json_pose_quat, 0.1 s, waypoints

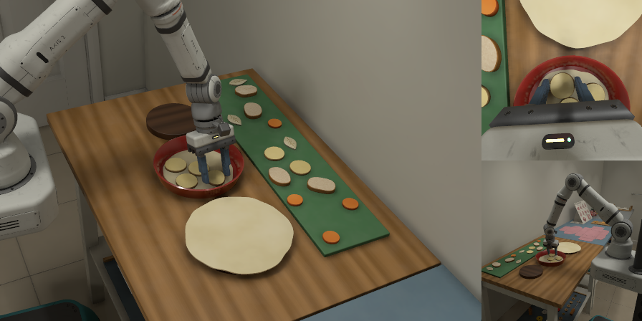R 561 -20 34, 5 -31 -95, -98 -20 1, 50. Base. Camera 77 -1245 1125, 32 72 -62, 93 -37 5
{"arm": {"position": [0.561, -0.020, 0.034], "rotation": [0.103, 0.765, -0.624, 0.120], "gripper": 0.050}, "base": [0.000, 0.000, 0.000]}

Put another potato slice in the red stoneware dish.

{"arm": {"position": [0.562, -0.020, 0.025], "rotation": [0.101, 0.765, -0.624, 0.124], "gripper": 0.059}}
